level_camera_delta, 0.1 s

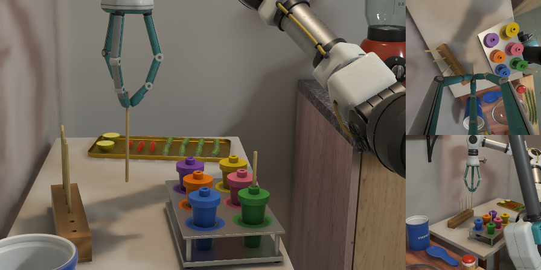R -122 257 1096, -1 100 -4, 70 -2 -72, 2, tips 0 -8 199, 7 3 200, -6 3 200. Camera 1301, 0 28 96, 100 -1 0

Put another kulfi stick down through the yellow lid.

R559488531502500499498t500504499i495497498m506497498
